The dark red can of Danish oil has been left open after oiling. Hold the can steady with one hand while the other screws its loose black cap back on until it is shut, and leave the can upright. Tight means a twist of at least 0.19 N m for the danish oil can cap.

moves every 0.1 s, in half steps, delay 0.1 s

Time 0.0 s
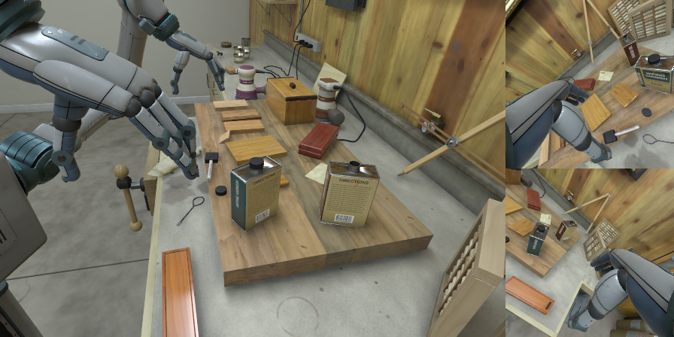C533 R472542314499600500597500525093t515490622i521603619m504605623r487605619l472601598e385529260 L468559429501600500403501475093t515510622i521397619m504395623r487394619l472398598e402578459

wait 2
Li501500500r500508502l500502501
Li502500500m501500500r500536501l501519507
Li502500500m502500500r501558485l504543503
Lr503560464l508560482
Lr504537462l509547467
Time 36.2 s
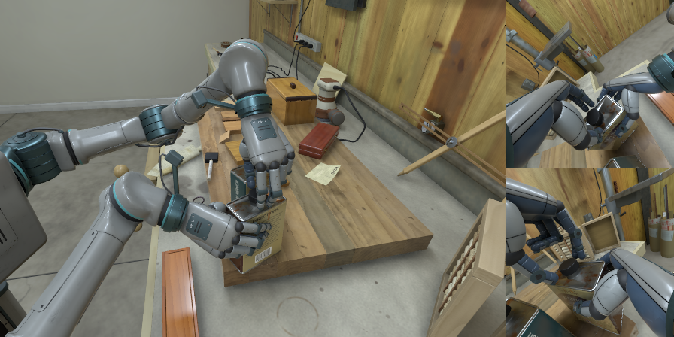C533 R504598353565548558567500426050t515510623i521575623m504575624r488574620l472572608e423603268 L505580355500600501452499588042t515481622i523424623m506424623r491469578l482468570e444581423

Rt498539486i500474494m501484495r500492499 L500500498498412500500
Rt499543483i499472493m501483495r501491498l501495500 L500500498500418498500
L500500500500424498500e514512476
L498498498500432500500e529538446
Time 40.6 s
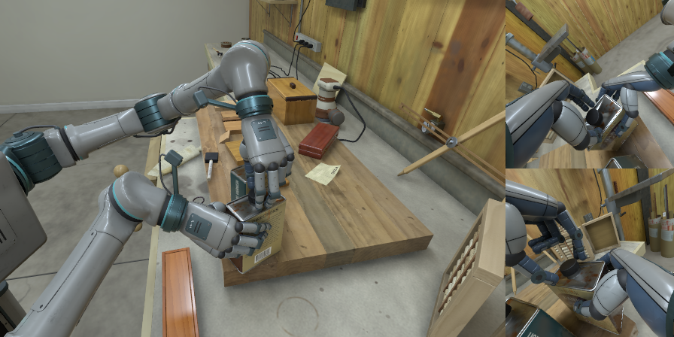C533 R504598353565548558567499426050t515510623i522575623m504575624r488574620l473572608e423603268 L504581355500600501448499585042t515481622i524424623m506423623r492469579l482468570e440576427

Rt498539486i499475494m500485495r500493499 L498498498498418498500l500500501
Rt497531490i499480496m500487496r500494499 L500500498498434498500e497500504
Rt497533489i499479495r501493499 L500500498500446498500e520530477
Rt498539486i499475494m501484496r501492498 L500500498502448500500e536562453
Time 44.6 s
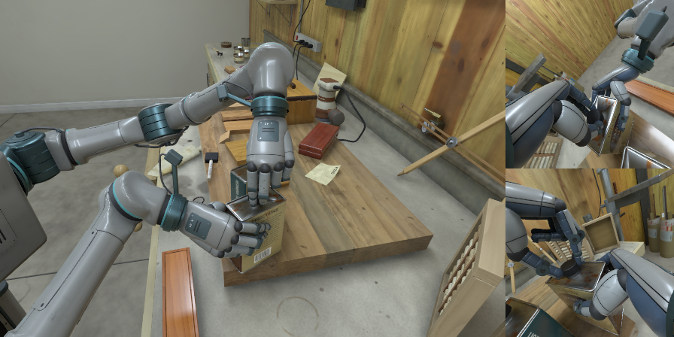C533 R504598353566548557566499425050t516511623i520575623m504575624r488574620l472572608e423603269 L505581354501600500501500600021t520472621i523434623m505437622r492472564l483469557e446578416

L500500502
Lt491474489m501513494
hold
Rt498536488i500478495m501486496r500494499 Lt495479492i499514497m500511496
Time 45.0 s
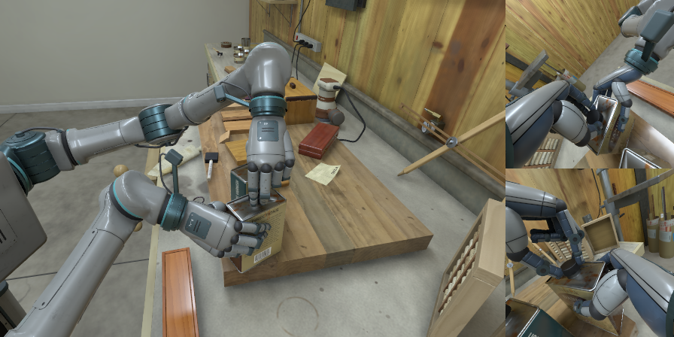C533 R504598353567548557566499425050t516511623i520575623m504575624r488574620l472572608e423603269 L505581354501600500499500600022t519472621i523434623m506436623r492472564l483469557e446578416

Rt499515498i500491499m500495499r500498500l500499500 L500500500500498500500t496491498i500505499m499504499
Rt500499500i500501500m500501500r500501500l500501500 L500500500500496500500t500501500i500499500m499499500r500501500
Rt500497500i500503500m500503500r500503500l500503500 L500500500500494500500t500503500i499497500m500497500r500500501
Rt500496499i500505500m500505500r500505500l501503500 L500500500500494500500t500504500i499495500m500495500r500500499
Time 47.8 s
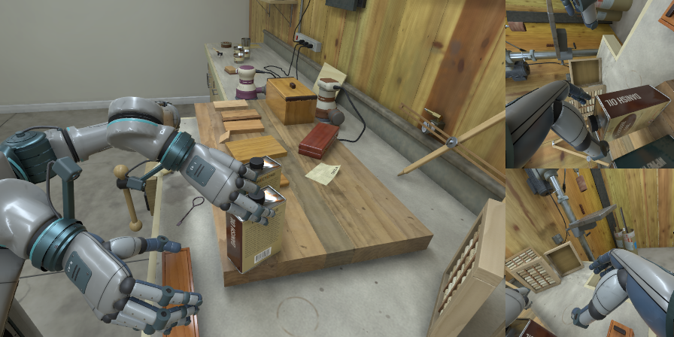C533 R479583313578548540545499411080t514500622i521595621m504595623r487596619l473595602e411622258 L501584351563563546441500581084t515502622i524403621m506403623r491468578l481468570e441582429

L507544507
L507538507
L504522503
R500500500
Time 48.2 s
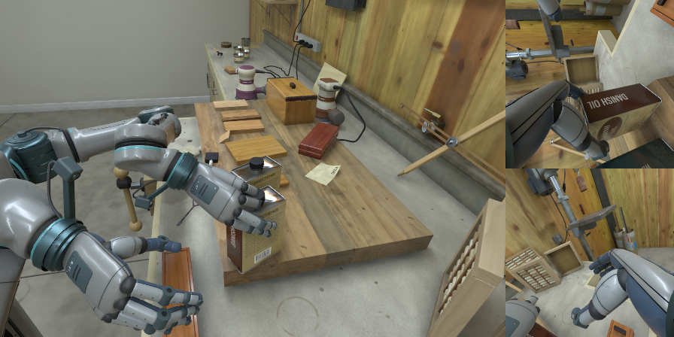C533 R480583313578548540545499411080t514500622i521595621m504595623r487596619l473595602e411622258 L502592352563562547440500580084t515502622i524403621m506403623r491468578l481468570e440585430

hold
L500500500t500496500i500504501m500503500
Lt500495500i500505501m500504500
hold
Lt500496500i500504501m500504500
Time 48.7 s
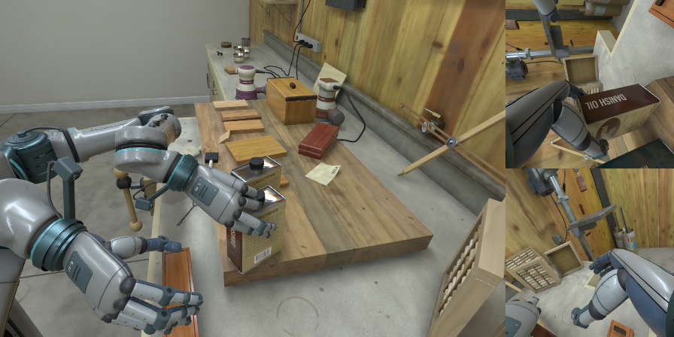C533 R480583313578548540545499411080t514500622i521595621m504595623r487596619l473595602e411622258 L502592352563562547441500580078t515499622i523406622m506405623r491468578l481468570e440585430

Lt500497500i500509501m500504500
Lt500497500m500504500
Lt500497500m500504500
Lt500497500i500503500m500504500
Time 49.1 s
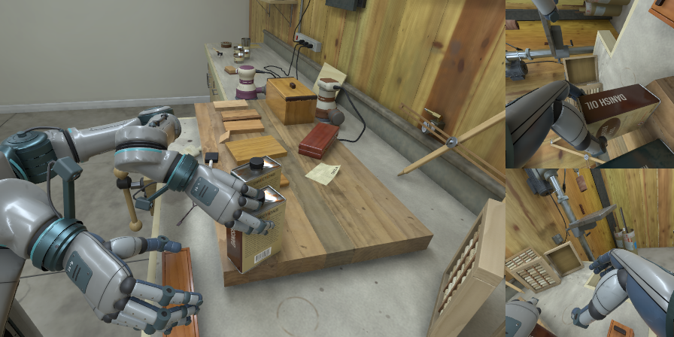C533 R480583313578548540545499411080t514500622i521595621m504595623r487596619l473595602e411622258 L502592352563562547441500580066t515495622i523416623m506410623r491468578l481468570e440585430

Lt500497500i500503500m500504500
Lt500497500m500505500
Lt500496500i500503500m500505500
Lt500496500m500505500
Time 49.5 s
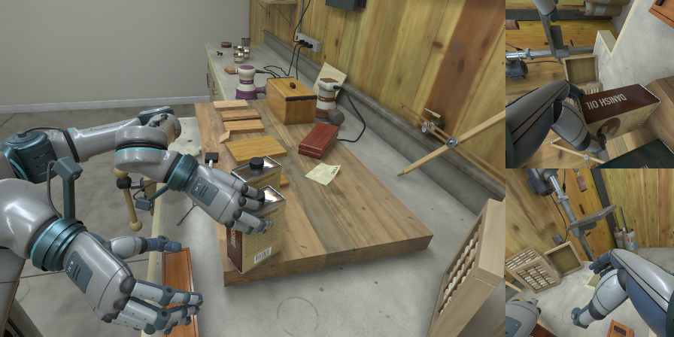C533 R480583313578548540545499411080t514500622i521595621m504595623r487596619l473595602e411622258 L502592352563562547441500580059t515491622i523419623m506415623r491468578l481468570e440585430

Lt500496500i500502500m500506500
Lt500501500i500498500m500506500
Lm500506500
Lt500487498i500504500m500507498r500501499l501500500
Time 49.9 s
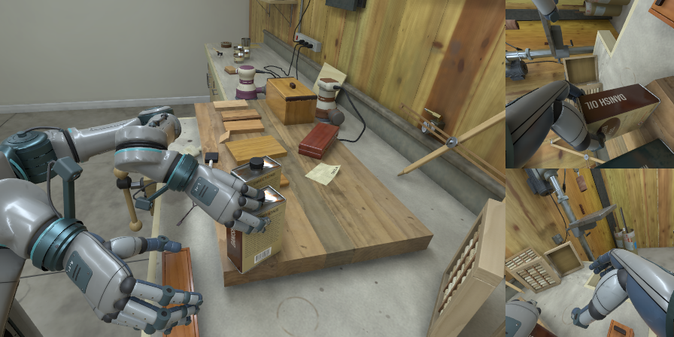C533 R480583313578548540545499411080t514500622i521595621m504595623r487596619l473595602e411622258 L502592352563562547441500580055t515490622i523419623m506421624r491468578l481468570e440585430

Lt502470493i499513499m500512496r501501496l501501497
Lt503458487i499520497m500519493l502501496
Lm500521493r500501496
Lt503460487i498520497m499523493r500501496l502500496
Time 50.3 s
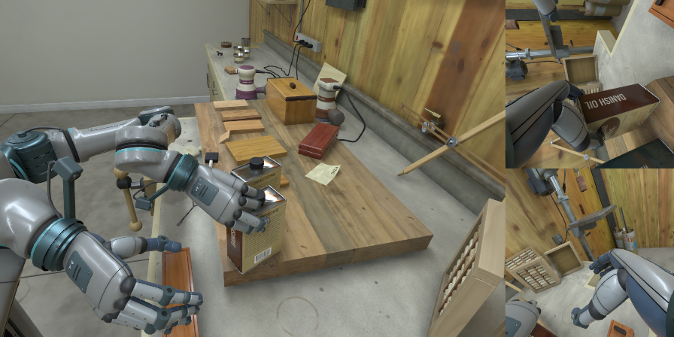C533 R480583313578548540545499411080t514500622i521595621m504595623r487596619l473595602e411622258 L502592352563562547440500580050t515487622i524421623m506421623r492469575l482469567e440585430

Lr500501496l501500496
Lr500501496l501501496
Lt504460486r500501496l501501496
Lr500501496l501500496
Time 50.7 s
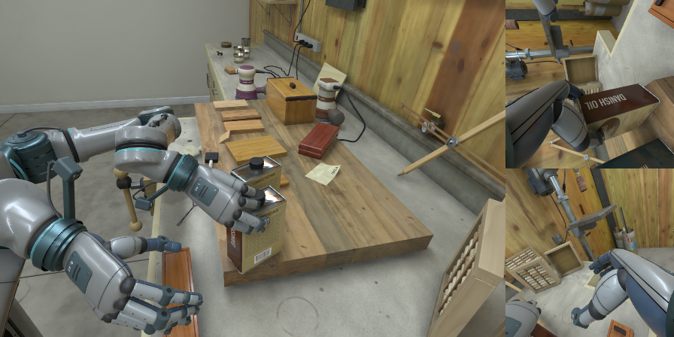C533 R480583313578548540545499411080t514500622i521595621m504595623r487596619l473595602e411622258 L502592352563562547440500580049t515486622i523421623m506422623r492471571l483469562e440585430

L500486500r500501496
L502470500r500501496
L511450506500504500500r500500496l500500499
L522440514500508500500
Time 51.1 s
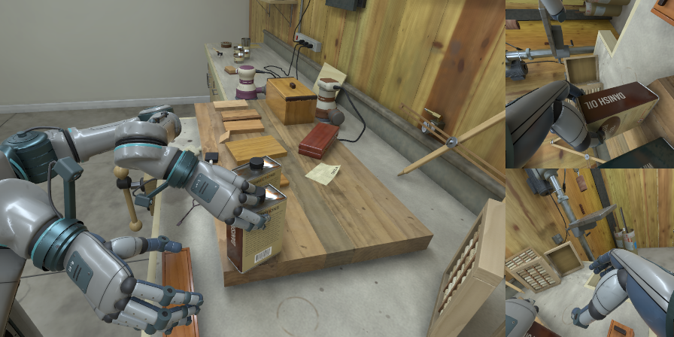C533 R480583313578548540545499411080t514500622i521595621m504595623r487596619l473595602e411622258 L503588352563562546441500581049t517486623i523421623m506422623r492472567l484469558e440583430

L542458527500518500500
L564482539498528498500
L575498547498532500500t501461486m500522493r500500497
L577500549500532500500
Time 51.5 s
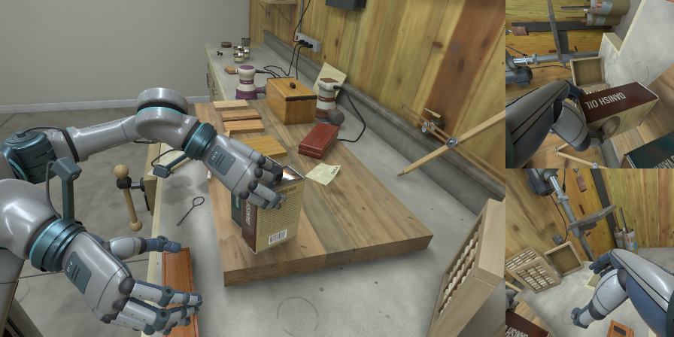C533 R479583313578548540545499411080t514500622i521595621m504595623r487596619l473595602e411622258 L511581357568562538452500587049t517486623i523421623m506422623r492471565l483469557e438585433

L575498547500532498500
L573498547500532498500e497518504
L575500547500532500500e505510495
L577500547500532500500e512496488
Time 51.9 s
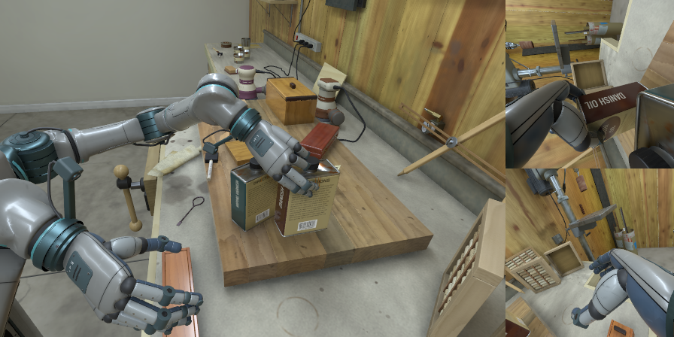C533 R480583313578548540545499411080t514500622i521595621m504595623r487596619l473595602e411622258 L528580367576562521474500597049t517486623i523421623m506422623r492472564l483469557e436589436

Re500498498 L577496547498530498500e518488475
L574498545500530498500
L570508544502530500500
L564516541500526498500
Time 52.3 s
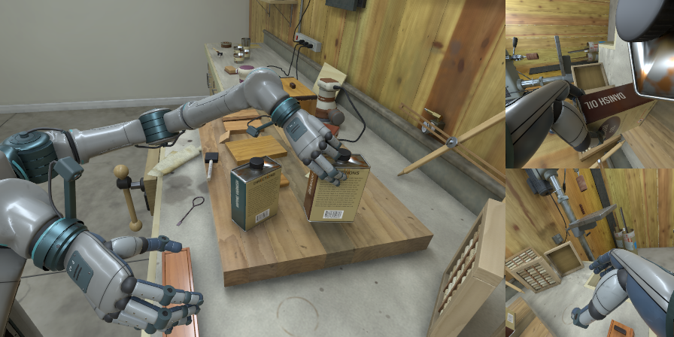C533 R480583313578548539545499411080t514500622i521595621m504595623r487596619l473595602e411622258 L547581377578563499501500600049t517486623i523421623m506422623r492472564l483469557e442586427

L544534528500518498500
L518548513t500461486i499520497
L503544505
L498528502
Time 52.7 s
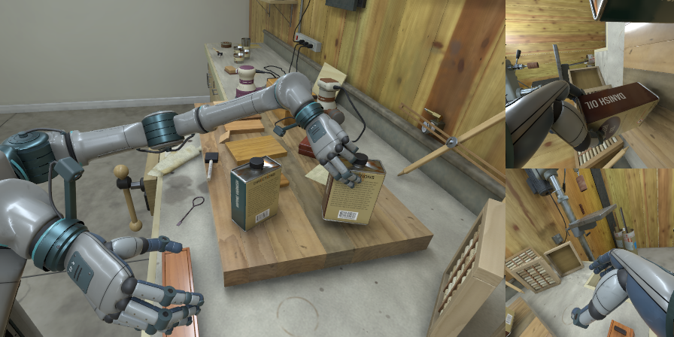C533 R480583313578548540545499411080t514500622i521595621m504595623r487596619l473595602e411622258 L555590382578562491512500599049t516486623i524421623m506421623r492472564l483469557e445587422

L498512502
L498504500
L500504500
hold
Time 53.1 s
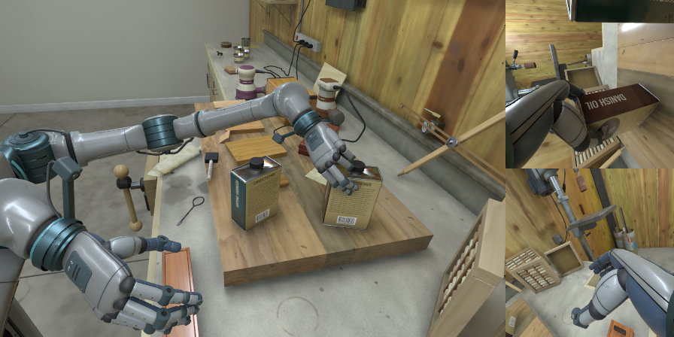C533 R479583313578548540545499411080t514500622i521595621m504595623r487596619l473595602e411622258 L555592382578562491511500599049t515486622i524421623m506421623r492472564l483469557e444588423

L500500500500500500500
hold
hold
hold
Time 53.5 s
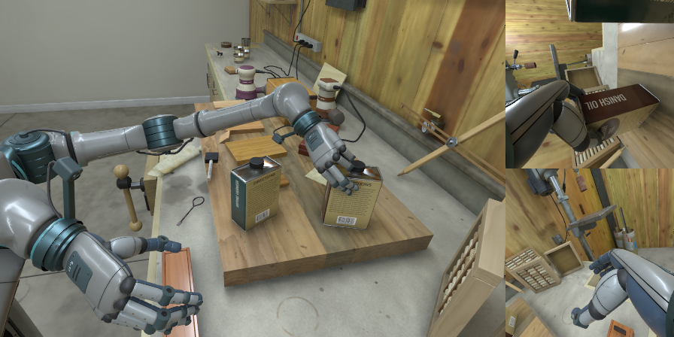C533 R480583313578548540545499411080t514500622i521595621m504595623r487596619l473595602e411622258 L555592382578562491511500599049t514486622i524421623m506421623r492472564l483469557e444588423

L500498500
Lt504461486
hold
hold
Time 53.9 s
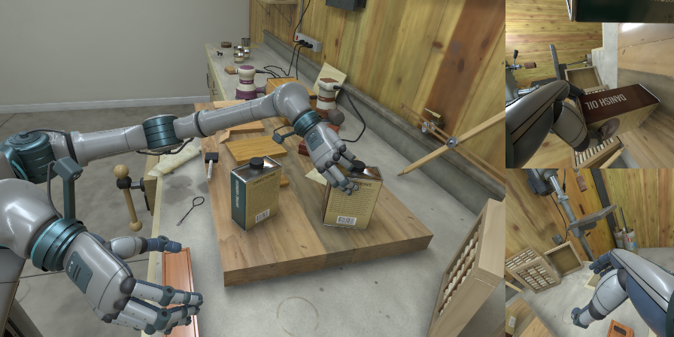C533 R480583313578548540545499411080t514500622i521595621m504595623r487596619l473595602e411622258 L555592382578562491511500599049t515486622i524421623m506421623r492472564l483469557e444588423

hold
hold
hold
hold
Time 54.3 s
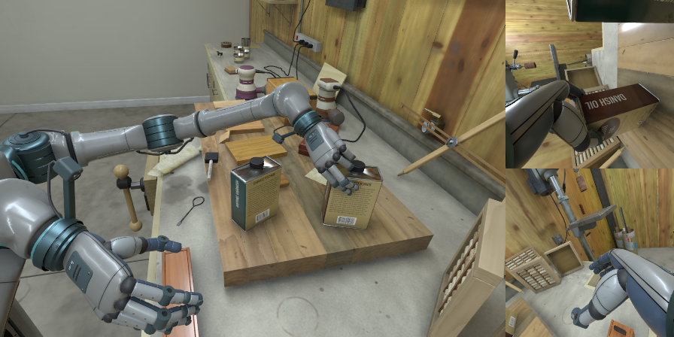C533 R480583313578548540545499411080t514500622i521595621m504595623r487596619l473595602e411622258 L555592382578562491511500599049t515486623i524421623m506421623r492472564l483469557e444588423

hold
L500500500t502473493i499513499m499515496r500500499
L500504500t500493499i500503500m500504499r500500499l500499500
Lt500502500i500498500m500498500r499500500l500500499
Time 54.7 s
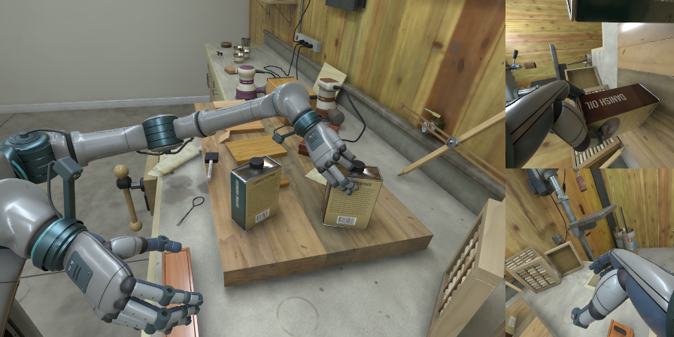C533 R480583313578548540545499411080t514500622i521595621m504595623r487596619l473595602e411622258 L555592382578562491511500599050t515486623i524421623m506421623r492472564l483469557e444588423

L500506500t500504500i500497500m500497500r499500500l500501500
Lt500507499i500494500m500494500r500500502l500500502
Lt500515498i500485498m500484499r500500503l500500506
Lt500511499i500489499m500488500r500498509l500499510
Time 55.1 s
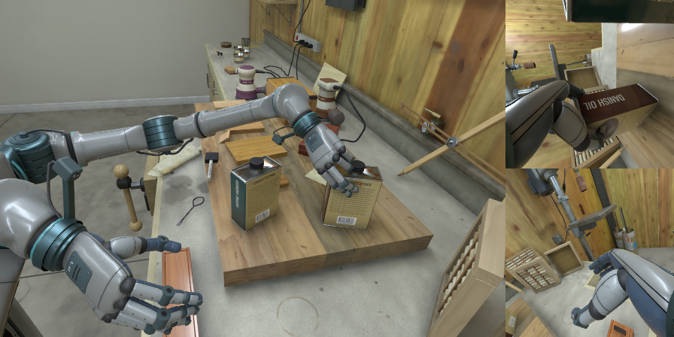C533 R480583313578548540545499411080t514500622i521595621m504595623r487596619l473595602e411622258 L555592382578562491511500599058t515491622i524417623m506417623r492472565l483470556e444588423

L500498500t500505500m500493500l500499506
Lt500499501r500499504
Lr499499503l500500505
Lr499499504l500499506
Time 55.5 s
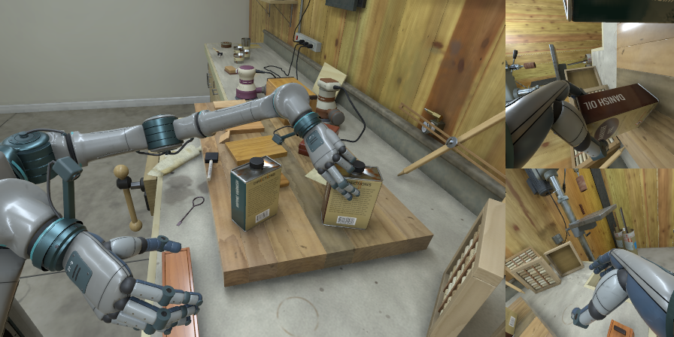C533 R480583313578548540545499411080t514500622i521595621m504595623r487596619l473595602e411622258 L555592382578562491511500599079t515500622i524406622m506405623r492470573l482469564e444588423

Lt500499500
hold
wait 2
L498500500
L496496501
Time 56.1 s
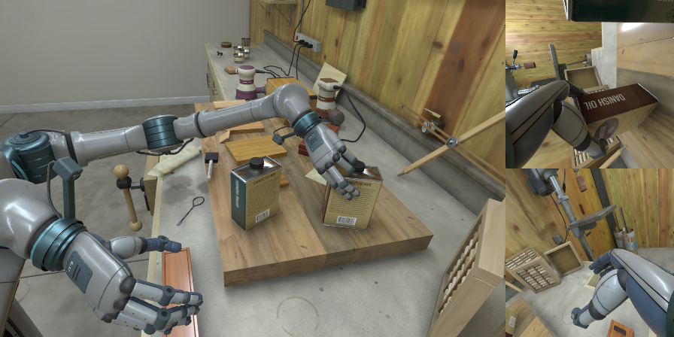C533 R480583313578548540545499411080t514500622i521595621m504595623r487596619l473595602e411622258 L555592382578562491511500599078t515499622i524406622m506405623r491469578l482468570e444588423

L486488502
L473480504
L458468507
L446454509
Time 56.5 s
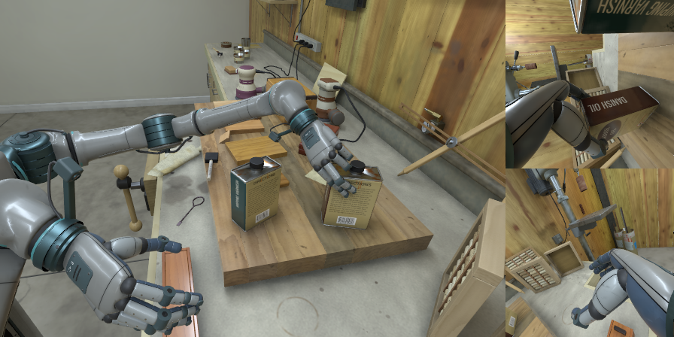C533 R480583313578548540545499411080t514500622i521595621m504595623r487596619l473595602e411622258 L552590382578562491511500599078t515499622i524406622m506405623r491469578l482468570e442589426

L441442514
L440432520e471472540
L441430523500502502500
L450438522
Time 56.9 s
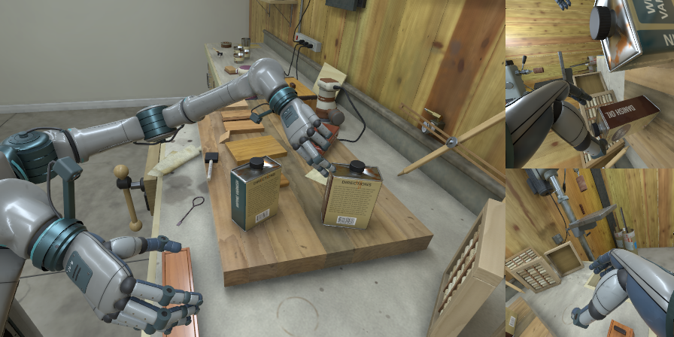C533 R480583313578548540546499411080t514500622i521595621m504595623r487596619l473595602e411622258 L538575386578561491511500599078t515499622i524406622m506405623r491469578l482468570e434584438

L462452518
L476466512
hold
L498496500
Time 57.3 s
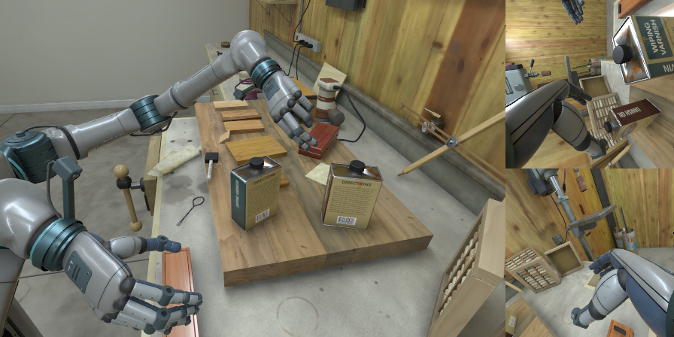C533 R479583313578548540545499411080t514500622i521595621m504595623r487596619l473595602e411622258 L530566389578562491512500599078t515499622i524406622m506405623r491469578l482468570e432582440

hold
hold
hold
hold
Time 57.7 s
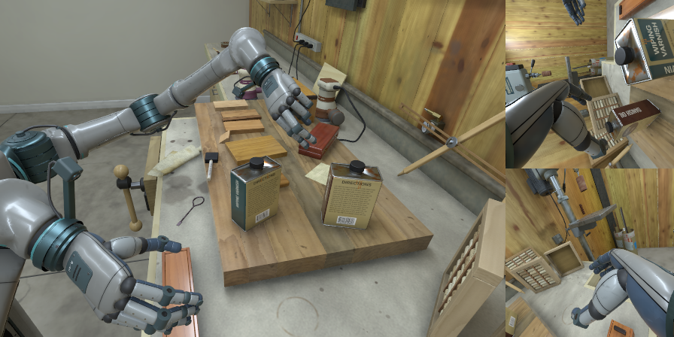C533 R480583313578548540545499411080t514500622i521595621m504595623r487596619l473595602e411622258 L530566389578562491512500599078t515499622i524406622m506405623r491469578l482468570e432581440

hold
hold
hold
hold
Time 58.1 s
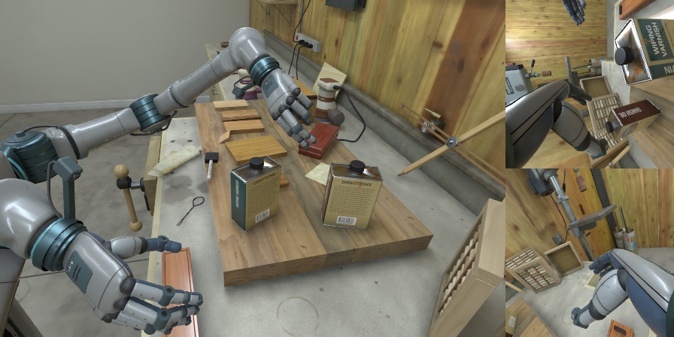C533 R480583313578548540545499411080t514500622i521595621m504595623r487596619l473595602e411622258 L530566389578562491512500599078t515499622i524406622m506405623r491469578l482468570e432581440

done
